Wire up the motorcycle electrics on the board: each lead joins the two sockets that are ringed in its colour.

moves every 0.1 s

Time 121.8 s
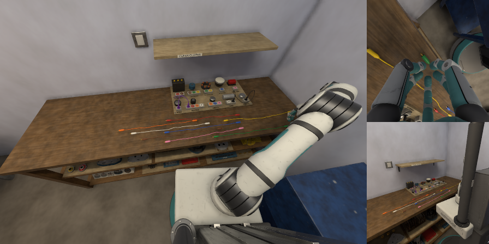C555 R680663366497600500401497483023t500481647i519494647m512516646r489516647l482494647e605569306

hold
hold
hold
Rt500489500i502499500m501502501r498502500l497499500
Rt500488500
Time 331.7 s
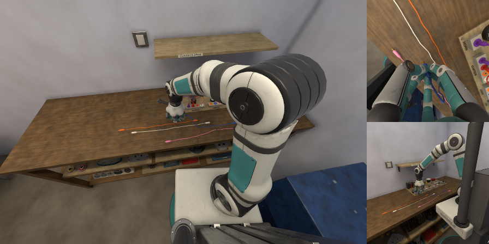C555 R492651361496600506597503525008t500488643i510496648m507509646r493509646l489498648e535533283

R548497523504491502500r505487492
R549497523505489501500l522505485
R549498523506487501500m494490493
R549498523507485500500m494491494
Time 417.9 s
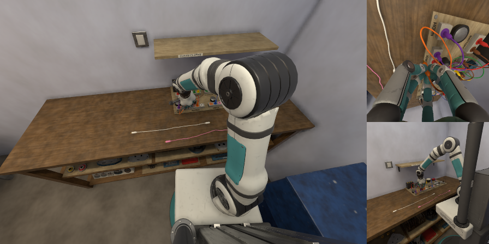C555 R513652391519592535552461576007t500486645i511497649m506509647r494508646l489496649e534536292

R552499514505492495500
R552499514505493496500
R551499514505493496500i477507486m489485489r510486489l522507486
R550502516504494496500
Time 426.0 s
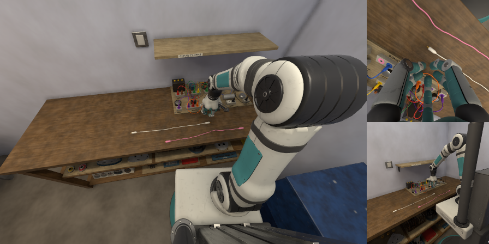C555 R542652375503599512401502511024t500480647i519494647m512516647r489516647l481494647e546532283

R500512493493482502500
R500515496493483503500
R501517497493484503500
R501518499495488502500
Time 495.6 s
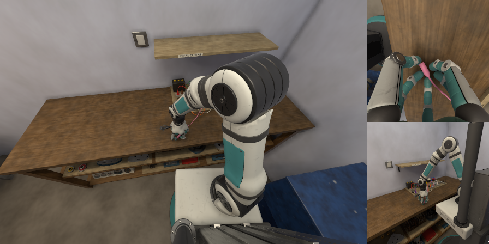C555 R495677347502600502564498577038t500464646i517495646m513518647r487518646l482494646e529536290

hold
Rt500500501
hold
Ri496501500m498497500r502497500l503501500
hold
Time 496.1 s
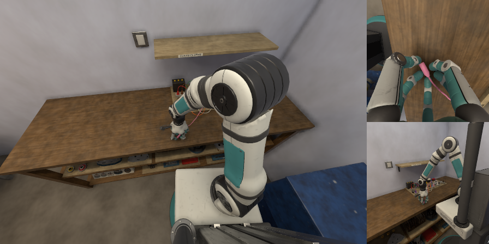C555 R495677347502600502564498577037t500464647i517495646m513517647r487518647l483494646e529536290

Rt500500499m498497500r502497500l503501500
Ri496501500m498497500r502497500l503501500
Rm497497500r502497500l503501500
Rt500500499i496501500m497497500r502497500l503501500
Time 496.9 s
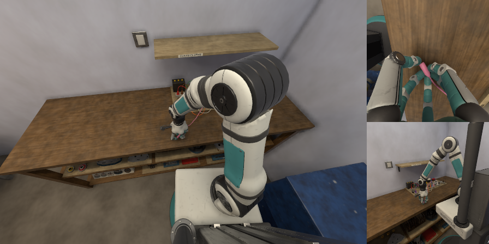C555 R495677347502600502564498577027t500464645i511497648m508512647r491512647l487496648e529536290

Rt500502502i496501499
Rt500501501i495501498
Rt500500501i493501497l504501499
hold
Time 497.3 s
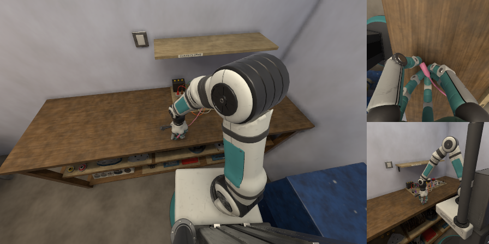C555 R495677347502600502564498577027t500465647i510497648m508512646r491512647l487496649e529536290

R501497500
R501494500
R501491499t500498499i497501498l506501497
R501488499l508501496
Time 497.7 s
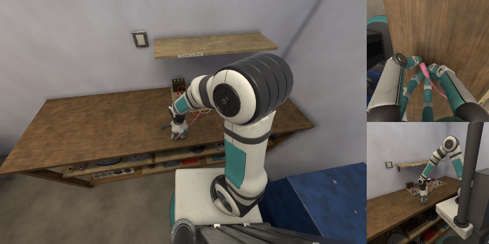C555 R495675347502600502564498577027t500465647i509497648m508512647r491512647l487496649e530535289

R501486499i498500498
R501487499i496500498
R501491500i493500497
Ri492500496
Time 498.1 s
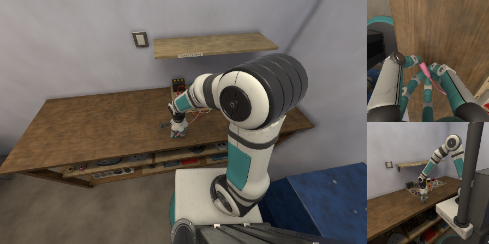C555 R495670347502600502564497577028t500463647i511497648m508512647r492512647l489497648e532534286

hold
hold
Rt500504502i496501498
Ri494502497
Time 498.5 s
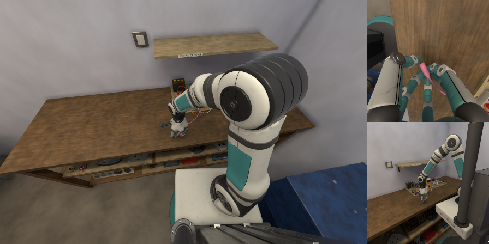C555 R495670347502600502564498577028t500463647i510497648m508512647r492512647l489497648e532534286

Rt500504502
Rt500504502i493501497
Rt500504502i492500496
Rt500504502
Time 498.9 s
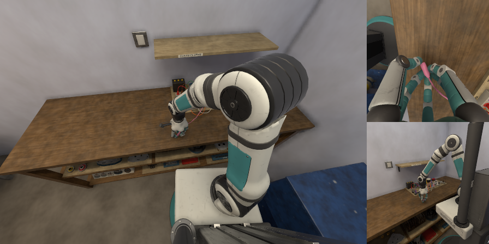C555 R495670347502600502564498577025t500467650i510498648m508512647r492512647l489497648e532534286

hold
hold
hold
hold
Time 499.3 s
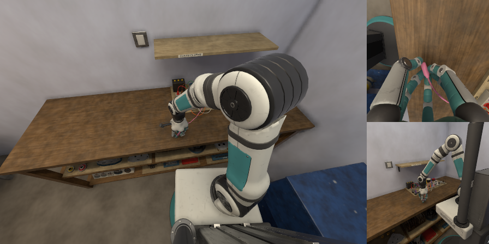C555 R495670347502600502564498577024t500469652i509498647m508512647r492512647l489497648e532534286

R501497499t500514495i498500499m499498500r501498500l504501498
R501494499m498496500r503496500
R501491499r503495500l504500498
R500489499i498499499m497495499r504495499
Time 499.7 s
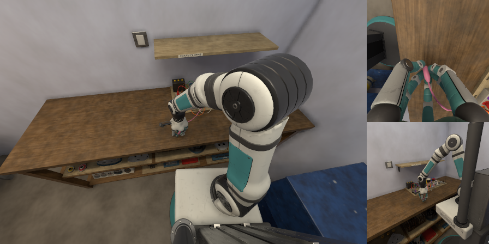C555 R495669347502600502564498577018t500477649i510498647m508512647r493511648l488498648e533533284

R500487499m496494499r505493501
R501486499m496493499r505493501
R501485499m495492501
R501486500t500509496i492502496m493491496r506490493l509502495
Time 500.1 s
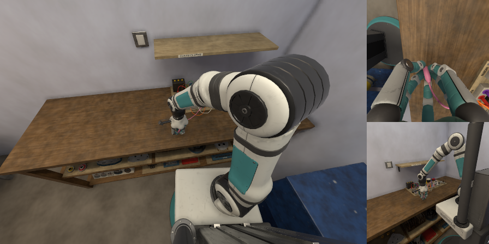C555 R495663347502600502564497577013t500478649i511497648m507510650r494508652l489497648e535532281

R501491500t500516492i482505489m488484486r513481486l519506488
Rt500522488i473508481m483477476r519474478l527509481
Rt500523487i472508479m483477475r519474477l529509479
Ri473507480m483477478
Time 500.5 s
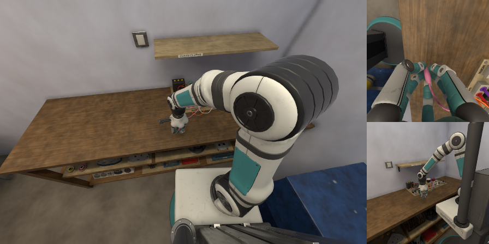C555 R495660347502600502564498577007t500481647i510499647m506508648r496505649l490497647e536532280

hold
R501500499499500501500t500520488
R500506499495500505500
R500512498490500509500
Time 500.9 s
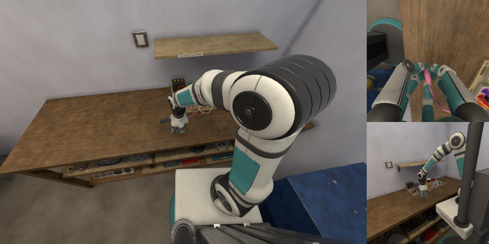C555 R495661347500600500564500577007t500482647i510499647m505509648r496505649l490497647e535532281

R501514499487500511500
R501513499487500511500
R500512499487500511500
R500512499487500511500
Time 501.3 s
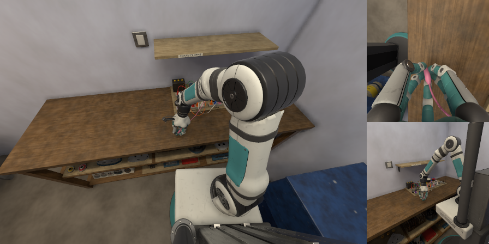C555 R494668345483596479562527574007t500482647i510499647m505509648r496505649l490497647e534536292

R500512499488500511500
R500513498489500511500
R500513497493500507500
R499512497497500503500
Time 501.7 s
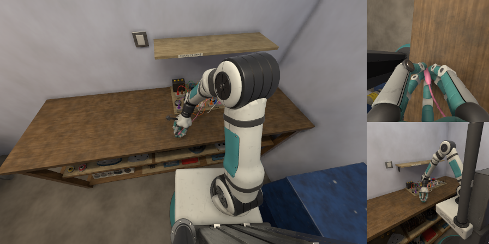C555 R493673344470589465557546568007t500482647i509500646m505509648r496505649l490497648e534541302

R499509497
R500506497i473505481r519475478l528510479
R500503498
hold
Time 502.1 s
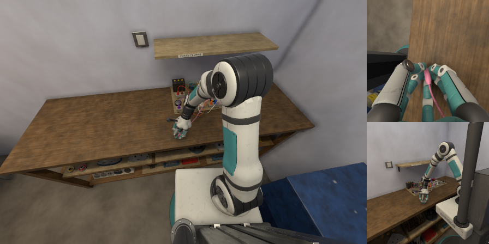C555 R493676344470588464556547568007t500482647i509500646m505509648r496505649l490497648e533542305

hold
Rt500510495i486502492m491487491r510487491l515505491
Rt500501500i499500500m500499500r501500500l501500500
Rt500499500i501500500m500501500r499501499l499500500
Rm500501500r499501498
Rt500500499i500500499m500501500r500502498l500501499
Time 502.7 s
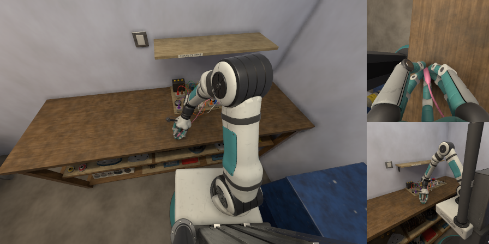C555 R493676344470588464556547568011t500480648i512498647m506510648r494506649l487495649e533542305

Ri500501499m501501500r500502498
Rt500496499i503499499m504505500r498504499l497500499
Rt500492499i509497500m508511499r495509499l491498499
Rt500488499i512495500m512516498r492513499l489497499
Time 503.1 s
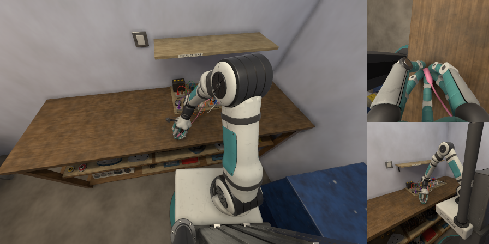C555 R493676344470588464557547568017t500476647i515497647m507511646r492509647l485495648e533542305

Rt500490500i512494500m514519498r490516499l488496499
Rt500495500m513517499r490516500
Rt500499500m511514500r492514500
Rt500502500m508512502r493512501
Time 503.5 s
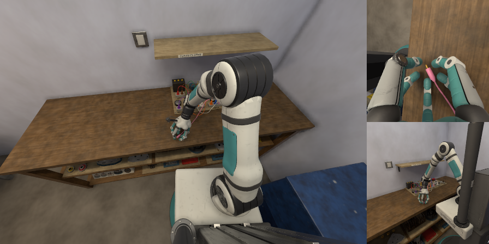C555 R493676344470588464557547568043t500467647i526492647m519524642r484520644l474491647e533542305

Rt500503500m506509504r494511503l499500500
Rt500503500m504508505
Rt500503500m503507506r496509504
R501497499501500499500m503507506r496509505
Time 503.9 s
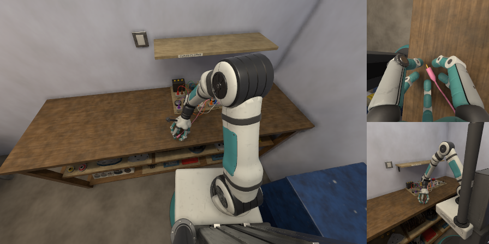C555 R493676344470589465557546568045t500471646i527491647m520525643r482524644l473491647e533542304

R501488499505500496500t500501500m502506506r497508505
R501482500509500492500m502505505
R501482500512500489500m498497501r502497500
R500484500514500488500m495493498r504493498
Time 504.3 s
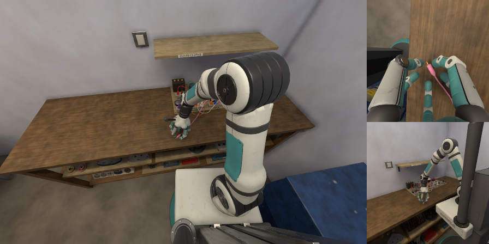C555 R493670345480595476561532573053t500472646i527491647m522531649r479531649l473491647e533537295

R500486500515500488500m495492497r504493498
R501486501515500487500r503495499
R502485501514500487500
R501487502511500491500
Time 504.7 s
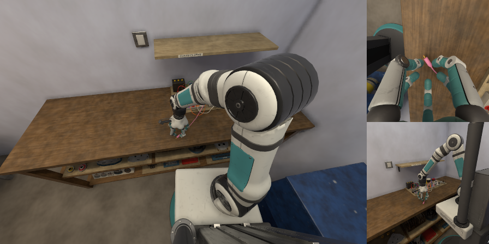C555 R494664346498600497564504577042t500472646i527491647m517524647r483524647l473491647e534533283

R501494501506500496500r500499500
hold
hold
R501499499
